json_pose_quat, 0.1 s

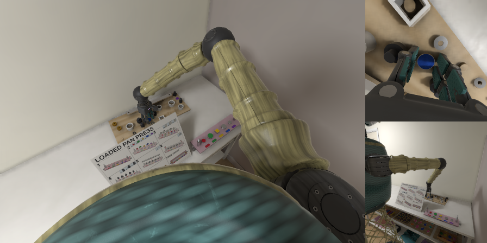R 778 -20 27, 1 0 -100, -66 75 0, 41. Base. Head -20 54. Camera 119 -26 852, 55 -20 -81, -34 -94 0
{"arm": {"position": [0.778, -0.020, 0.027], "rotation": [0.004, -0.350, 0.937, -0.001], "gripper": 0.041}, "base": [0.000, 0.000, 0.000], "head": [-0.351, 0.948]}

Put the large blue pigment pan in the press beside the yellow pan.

{"arm": {"rotation": [0.002, -0.350, 0.937, -0.004], "gripper": 0.031}, "head": [-0.353, 0.947]}
